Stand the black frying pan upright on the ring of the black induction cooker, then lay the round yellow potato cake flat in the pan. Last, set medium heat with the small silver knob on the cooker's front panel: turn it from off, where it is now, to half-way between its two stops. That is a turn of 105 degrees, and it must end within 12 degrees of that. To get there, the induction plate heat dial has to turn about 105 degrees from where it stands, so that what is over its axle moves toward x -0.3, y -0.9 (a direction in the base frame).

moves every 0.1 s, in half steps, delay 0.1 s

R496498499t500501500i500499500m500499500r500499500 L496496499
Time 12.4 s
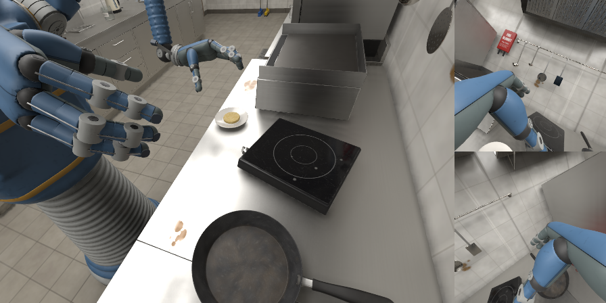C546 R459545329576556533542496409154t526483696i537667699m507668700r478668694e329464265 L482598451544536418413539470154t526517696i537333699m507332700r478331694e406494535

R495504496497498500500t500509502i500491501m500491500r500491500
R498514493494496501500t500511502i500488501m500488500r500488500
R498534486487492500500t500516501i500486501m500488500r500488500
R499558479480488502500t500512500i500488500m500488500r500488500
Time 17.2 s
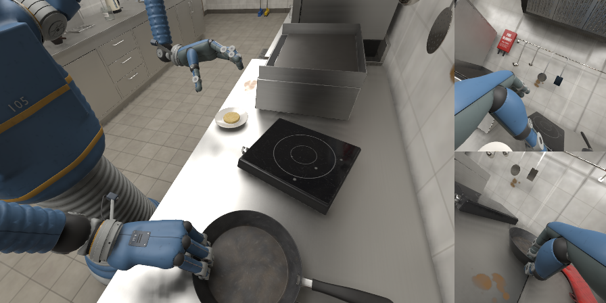C546 R468653300544590497590456494001t526561698i537588700m507587700r478590694e369511271 L482598451544536418413539470154t526517696i537333699m507332700r478331694e406494535

R493500499500500497500t501509497i500493498m500499499
R493494499499500494500t502517493i499487495m500496497r500497499
R491484498500500487500t503524491i499484494m500494497r500496498
R491470498499500479500r501496498
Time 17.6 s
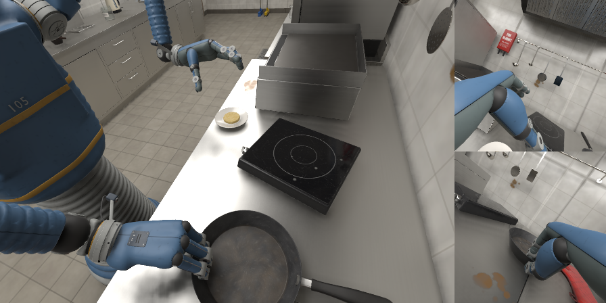C546 R468652300547588496588453495000t527563697i537587700m507586698r478589694e369512270 L482598451544536418413539470154t526517696i537333699m507332700r478331694e406494535

R491456498498500470500i500485494
R490446500499500463500
R489442501499500459500
R490440500499500456500i499484494
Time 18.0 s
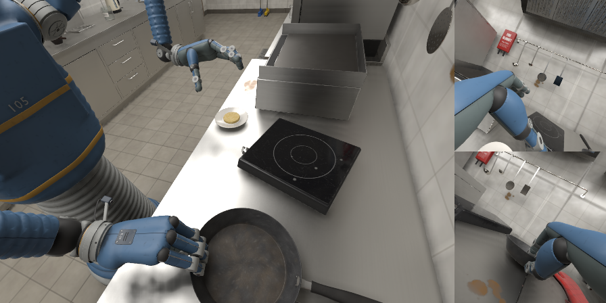C546 R467643300564577495576436495000t527564697i538588700m507586699r478591694e367517266 L482598451544536418413539470154t526517696i537333699m507332700r478331694e406494535

R490440500499500456500
R493436499498500455500
R493434499497500452500
R494434498497500449500t502529490m500497499r500495498
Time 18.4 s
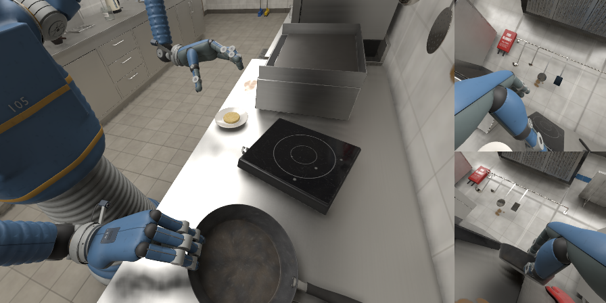C546 R467633300580559494559419496004t527558699i538592701m507585699r478591694e366524263 L482598451544536418413539470154t526517696i537333699m507332700r478331694e406494535

R496438499496500451500
R496446499498500455500
R497458500497500465500e509562507
R498470499498500473500
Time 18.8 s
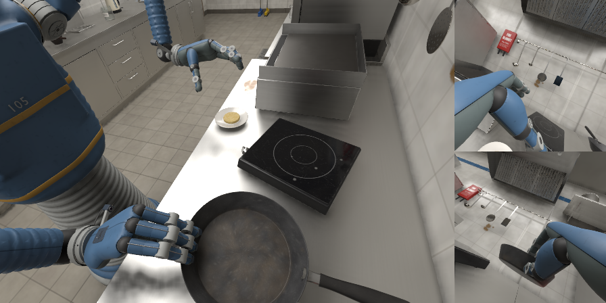C546 R467623300592539494539408497004t527558699i538591701m507585699r478591694e367532263 L482598451544536418413539470154t526517696i537333699m507332700r478331694e406494535

R498478499498500480500
hold
hold
hold
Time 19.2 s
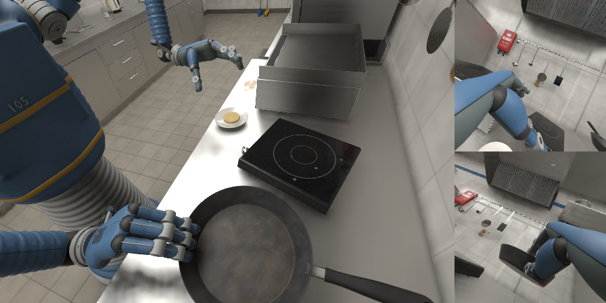C546 R467621300594535494534406498004t527558699i538592701m507585699r478591694e367534263 L482598451544536418413539470154t526517696i537333699m507332700r478331694e406494535

hold
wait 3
R497490498
R495488496
Rt501529490i499479492m501498499
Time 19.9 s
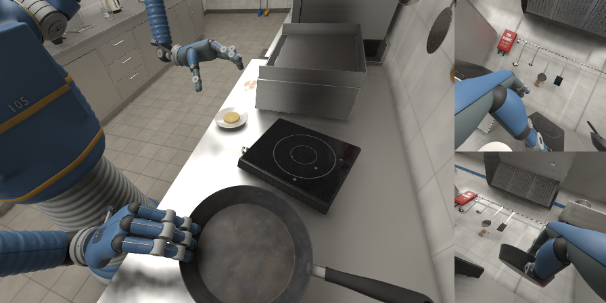C546 R467620300594535494535406497004t527558699i538592701m507585699r478591694e367534263 L482598451544536418413539470154t526517696i537333699m507332700r478331694e406494535

hold
hold
hold
R504494508499498492500
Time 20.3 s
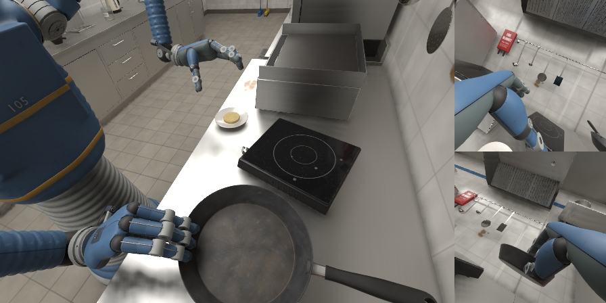C546 R467620300594535494535406498004t527558699i538591701m508585699r478591695e367533263 L482598451544536418413539470154t526517696i537333699m507332700r478331694e406494535

R512494520
R527494539499494492500
R539494557499492492500
R554492573499490492500
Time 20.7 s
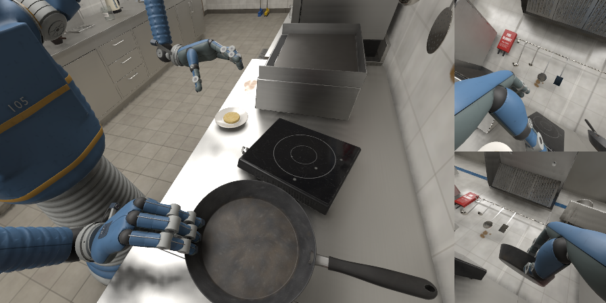C546 R472620306594535497535406498004t527558699i538591701m508585699r478591694e370534266 L482598451544536418413539470154t526517696i537333699m507332700r478331694e406494535

R561492587499488492500
R566494593499488492500
R567494596499488492500
R568494595499486492500
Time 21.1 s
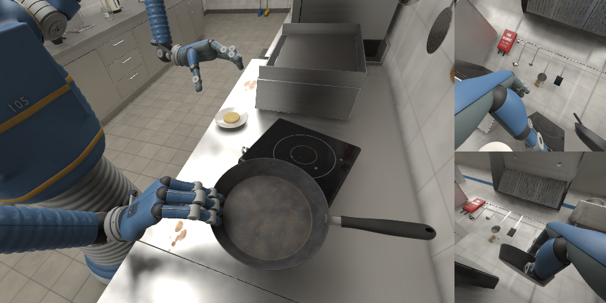C546 R483620321594534503534406500004t527558699i538591701m508585699r478591695e375536274 L482598451544537418413539470154t526517696i537333699m507332700r478331694e406494535

R568492595499486492500e534544567
R568492595498486493500e531540568
R567492596498488493500e530542572
R567492596499488492500e527546575
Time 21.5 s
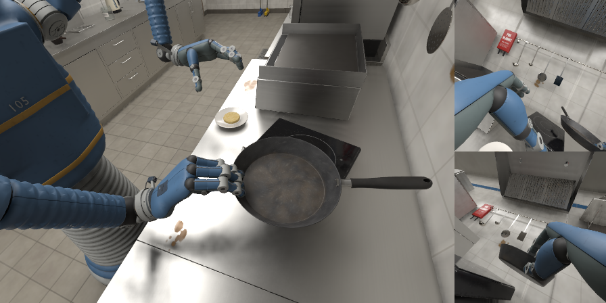C546 R496621339593534511534406504004t527558699i538591701m508585699r478591695e381540285 L482598451544537418413539470154t526517696i537333699m507332700r478331694e406494535

R567492596499488492500i498479492m500499499
R566492593501486493500
R566492593501486493500
R563494585501488493500
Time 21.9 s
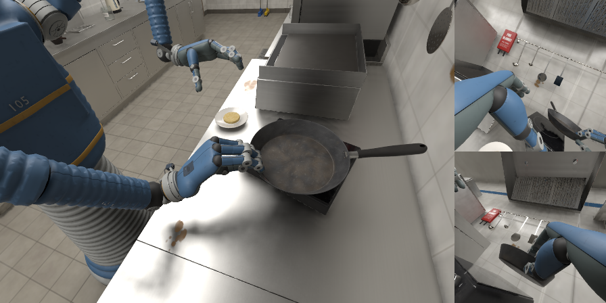C546 R512621360592535520534406507004t527558699i537591701m508586699r478591695e386545301 L482598451544537418413539470154t526517696i537333699m507332700r478331694e406494535

R555498576498490496500
R539506557499494502500
R526512538498496506500
R511520519496500512500
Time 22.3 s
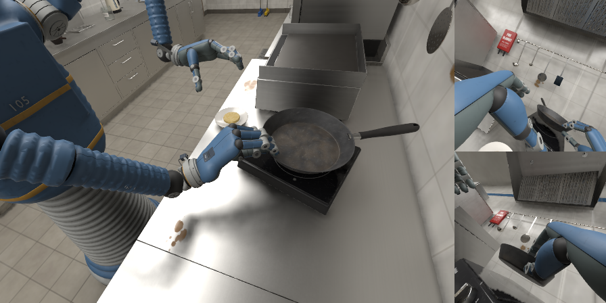C546 R520623372589538525537408510004t527558699i537591701m508586699r478592695e388548309 L482598451544536418413539470154t526517696i537333699m507332700r478331694e406494535

R503524505493500515500
R501524498492500519500
R500520497492500519500
R498516499493500522500
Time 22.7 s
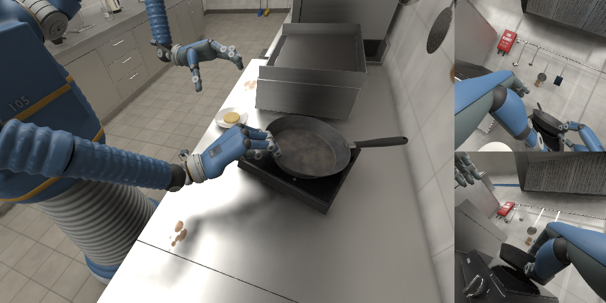C546 R522630374581554523552416514002t526559698i536587700m508585699r478591694e389543311 L482598451544536418413539470154t526517696i537333699m507332700r478331694e406494535

R498512499491502524500
R500510500493500525500
R498506499493500522500
R498504499495500516500
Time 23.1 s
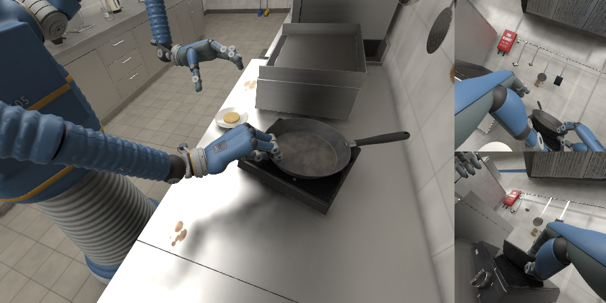C546 R522634374572566521563425518000t526561698i536586699m508585699r478590694e389537312 L482598451544536418413539470154t526517696i537333699m507332700r478331694e406494535

R498500499497500510500t502520493i500489496r500497499
R498498499t500507498i500496499m500499500r500499500
R501490498t500499500i500501500m500501500r500501500
R503486500t500498500i500502500m500503500r500503500
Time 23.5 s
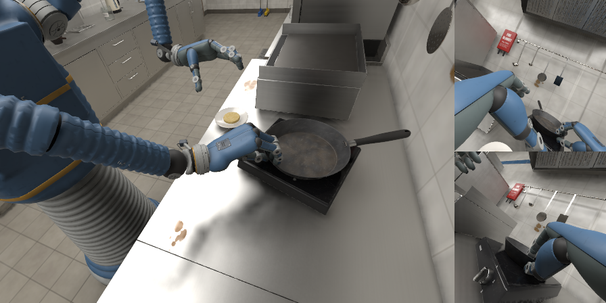C546 R522635374568571519568430519000t526560698i537586699m508585699r478590694e389533313 L482598451544536418413539470154t526517696i537333699m507332700r478331694e406494535

R503488500t500497500i500504500m500504500r500504500
R502490501t500497499i500505500m500505500r500505500
R503490500t500491499i500512500m500513501r500511500
Rt500488499i500513500m500514501r500510500
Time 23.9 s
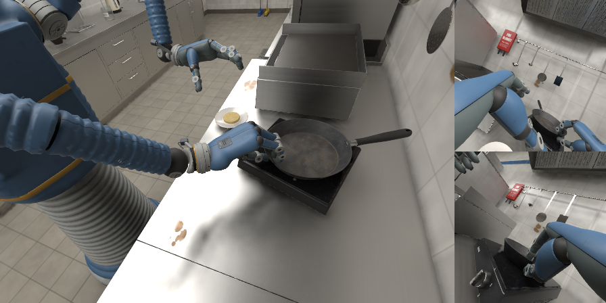C546 R523633374568571519568429519014t526553698i537592699m508592699r478596694e389533313 L482598451544536418413539470154t526517696i537333699m507332700r478331694e406494535

Rt501489499
Rt501497500
Rt500502500
R496496499
hold
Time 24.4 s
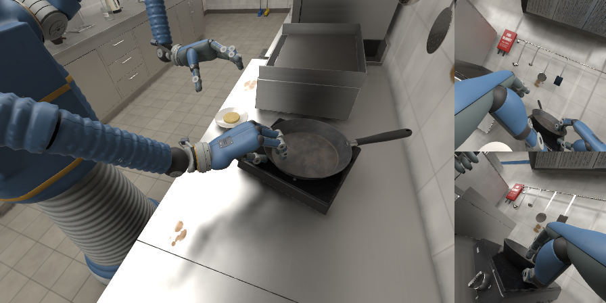C546 R524633374568571519568429519030t526546698i537602699m508603699r478604694e389532314 L482598451544536418413539470154t526517696i537333699m507332700r478331694e406494535

hold
R496496499
R494498501
hold
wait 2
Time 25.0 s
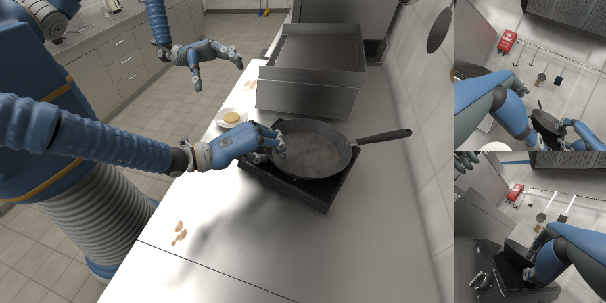C546 R523633374568571519568429519030t526546698i537602699m508603699r478604694e389533314 L482598451544536418413539470154t526517696i537333699m507332700r478331694e406494535

hold
Li498500500m500510500r500502500
Li495500500m500541492r500531500
Li492500499m501580463r501581479
Li492500499m503582429r503598432
Lm504550438r503565418
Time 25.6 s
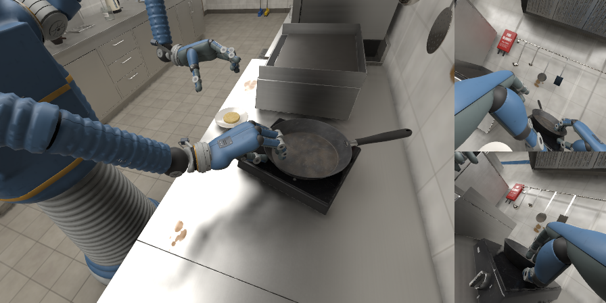C546 R523633374568571519568429519030t526546698i537602699m508603699r478604694e389533314 L482598451544537418413539471124t526517696i530336699m507398677r478393684e406494534

Lm502516465r503522438
Lm501504489r501502480
Lm500501491r501500493
R494494498 Lt500496501i499505501
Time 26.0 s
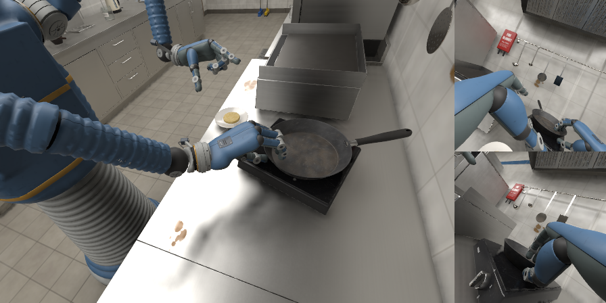C546 R523633374568571519568429519030t526546698i537602699m508603699r478604694e389533314 L482598451544536418413539470108t527518696i527337699m511430625r482436610e406494535

R491492498 L496500499504500501500t500488502i499506501m500500496
R485486496 L496506499510500500500
R477478494e498490493 L496514499519498502500i500498499
R468470492e496478486 L497522500528498504500t500497500
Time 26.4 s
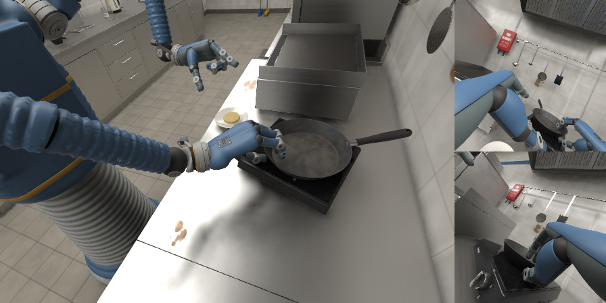C546 R522633374568571519568429519030t526546698i537602699m508603699r478604694e389531313 L482599451544539419413539471092t527507698i526349702m511430620r482436607e406493534

R456462491e494464485 L497530500538498504500
R449456488499500502500e490454477 L497538500543498506500
R442456477499502502500e487448474 L496546502548496507500
R440462463499506504500 L497546500549496508500t500495501i500494499m500500499r500500499
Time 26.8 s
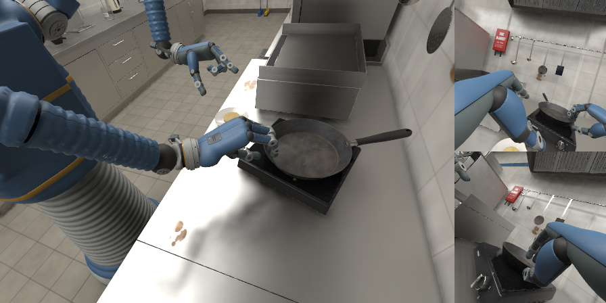C546 R516627373569570519568429519030t526546698i537602699m508603699r478604694e387523309 L482606452544555429412543479088t527504698i527350702m511430620r482436607e409486524

R437468445501508506500 L497546500551496507500t499500500i500491498m500500501r499500500
R433474427499512507500 L497544498551496507500i500494498m500500501
R428480407499516507500 L497548498551496507500t500502499
R425484398499518507500 L498548496549496506500i500501499
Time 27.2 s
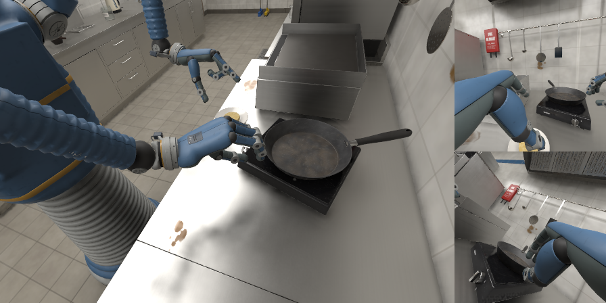C546 R503621361568572514571431514030t526546698i537602699m508603699r478604694e382508300 L482617454542578454410543491091t526504698i527344701m511430620r481436607e416477501

R425486392500520510500 L498548496549496506500m500500499r501500500
R426488393500520510500 L497548498548496507500t500490502i500510502m500500496r501500497
R427486392497520510500e466458453 L497544498543496506500t500501500i500502500m500500499r501500500
R428488395497520510500 L497538498539498505500t500502500m500500501r500500501
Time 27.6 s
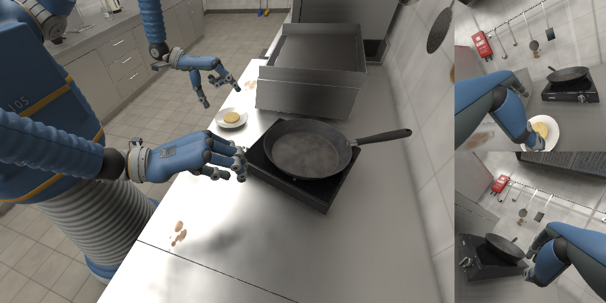C546 R489619341566575505575434505030t526546698i537602699m508603699r478604694e376499291 L482628455540590480409541502084t527499699i527349701m511430618r482436605e421477476

R435488405498518509500 L498526496528498504500
R444490420499516507500 L498516499519498502500
R457492441498512506500
R471494462 L497500500504500501500
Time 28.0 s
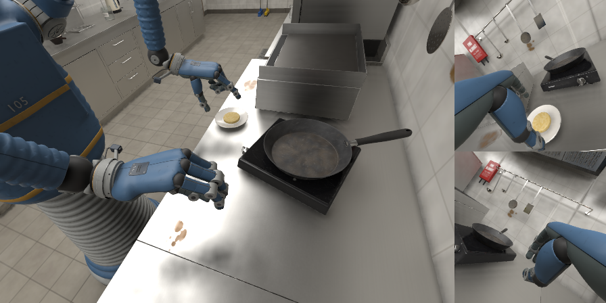C546 R478617325563578498578437497030t526546698i537602699m508603699r478604694e370493284 L482633456538593496408538507089t526504698i527347700m511430620r482436607e423478464

R485496480498504503500
hold
hold
hold
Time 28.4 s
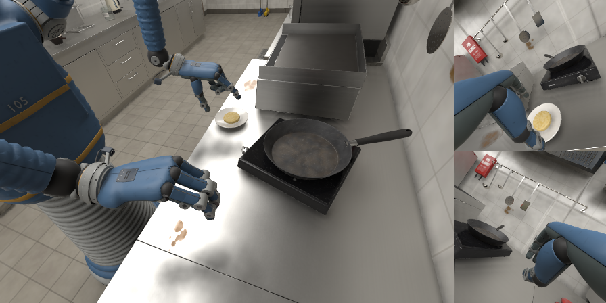C546 R475617321561579496579438495030t526546698i537602699m508603699r478604694e369492284 L482634456537593497407537508090t526504698i527347700m511430620r482436607e422478463

hold
R496496499
hold
L496494499
L496492499
hold
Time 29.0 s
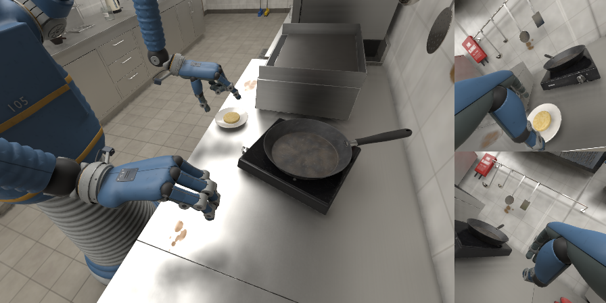C546 R475617321561579496579439495030t526546698i537602699m508603699r478604694e369491284 L482633456537593497408537508090t526504698i527347700m511430620r482436607e422478463

L496494499
hold
hold
L504508498501500508500
L510520497502500517500
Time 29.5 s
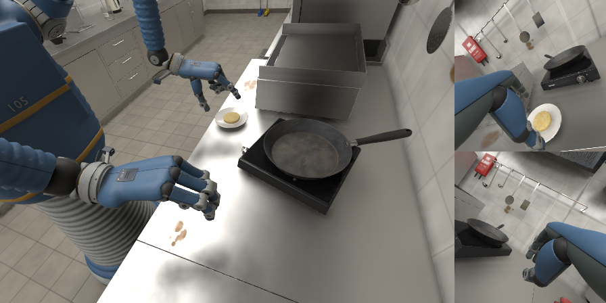C546 R475617321561579496579439495030t526546698i537602699m508603699r478604694e369491284 L481633456537593497408537508090t526504698i527347700m511430620r482436607e422477463

L521538496502500530500
L525550494503500538500
L525554494503500538500
L518552496504500531500
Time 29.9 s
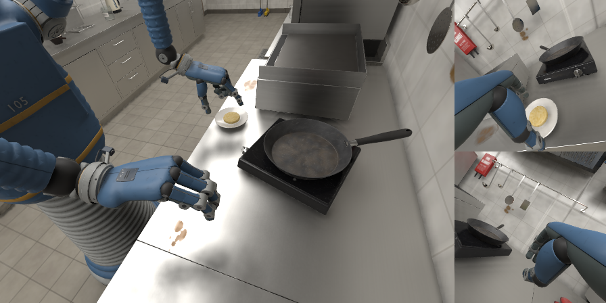C546 R475617321561579496579439495030t526546698i537602699m508603699r478604694e369491284 L485642455518598498402518508090t526504698i527347700m511430620r482436607e422477463

L508540499502498517500
L500528500t500497500i500503500
L493514499t500498500m500500499r500500499
L490506500501500498500m500499500
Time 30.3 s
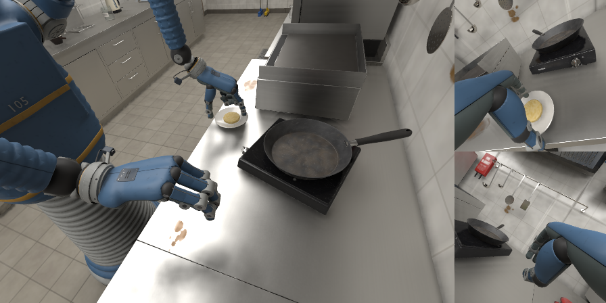C546 R475617321561579496579439495030t526546698i537602699m508603699r478604694e369491284 L486650455506600499400506508087t526502698i527348700m511430620r482436607e424480463

L490502500t500497500i500503500m500499500
L490502500i500504500m500500501
R498498499 L490500500500500503500t500497500i500504500r500500501
L490500500t500497500i500504500
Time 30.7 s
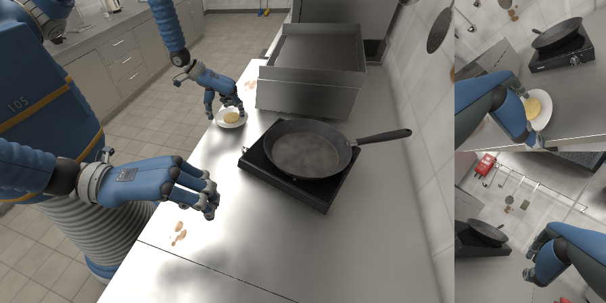C546 R475617321561579496579439495030t526546698i537602699m508603699r478604694e368491284 L485651455506600500400506508082t527499698i527353700m511430620r482436606e424481462

L492500501i499500500
L490502500500500503500t500493500
L490500500t500501500i500502500m500500499
L488500499t500499500i501507500m500500497r500500497
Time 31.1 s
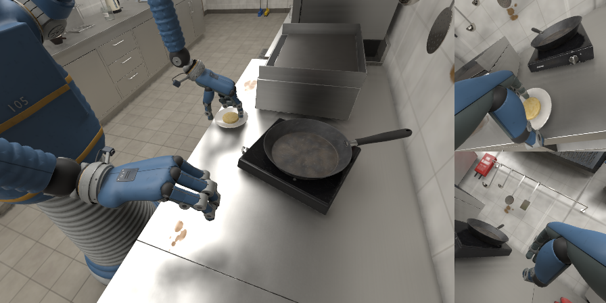C546 R475617321561579496579439495030t526546698i537602699m508603699r478604694e369491284 L484652455505600500400505508077t527494698i526352700m511430620r482436607e424481462

L487500500t500499500m500501495r500500495
L487498500t500497500i500506501m500501495r500500495
L487498500t500496500i500506501m500500495r500500495
L487496500t500496500i500505500m500500495r500499496
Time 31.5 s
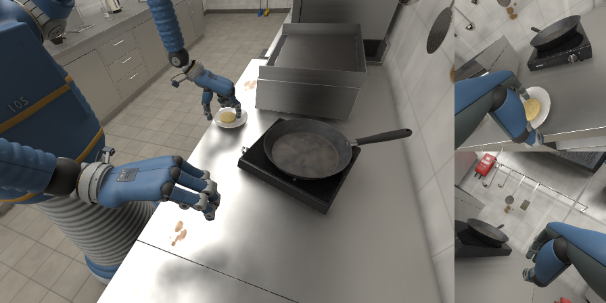C546 R475617321561579496579439495030t526546698i537602699m508603699r478604694e369491284 L482652455504600500400504508072t527493698i527359700m511431615r482435602e424481462

L487498500500500500500m500499496
L490496500t500497500i500503500r500499498
L490496500t500495500i500505500m500500498
L490496500500500497500t500494500i500506500m500500497r500499497
